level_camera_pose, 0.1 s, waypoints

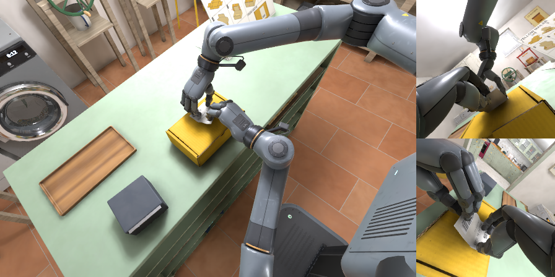R -64 553 427, 2 100 0, -73 1 -68, 29, tips 17 23 124, 26 69 125, 6 69 124, -15 70 121. L -14 521 375, -56 65 51, 47 76 -44, 0, tips 17 -41 123, 24 -54 124, 6 -54 124, -13 -50 120. Base. Camera 646, -7 87 48, 100 8 0
R484638357502600500427501432029t500500500i500500500m500500500r500500500 L497630344444565551547576456000t500500500i500500500m500500500r500500500 B500500500

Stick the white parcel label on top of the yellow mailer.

R484640357502600500426501432029m500501501 L497630344444564552547577456000t502491497i499506498m500506497
